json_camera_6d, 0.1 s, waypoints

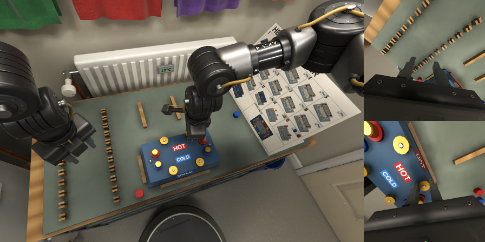R 27 45 595, -12 47 87, -10 -88 46, 25. L -272 84 472, -12 48 87, 59 -67 45, 46. Base. Camera 638, 12 -47 -87
{"right": {"position": [0.027, 0.045, 0.595], "rotation": [-0.988, 0.032, -0.149, -0.099, -0.880, 0.464], "gripper": 0.025}, "left": {"position": [-0.272, 0.084, 0.472], "rotation": [-0.801, -0.564, 0.201, 0.588, -0.675, 0.447], "gripper": 0.046}, "base": [0.000, 0.000, 0.000]}

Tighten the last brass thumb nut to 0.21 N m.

{"right": {"position": [0.026, 0.045, 0.596], "rotation": [-0.908, -0.406, 0.100, 0.402, -0.782, 0.477], "gripper": 0.000}, "left": {"position": [-0.272, 0.085, 0.473], "rotation": [-0.793, -0.572, 0.209, 0.598, -0.670, 0.440], "gripper": 0.046}, "base": [0.000, 0.000, 0.000]}
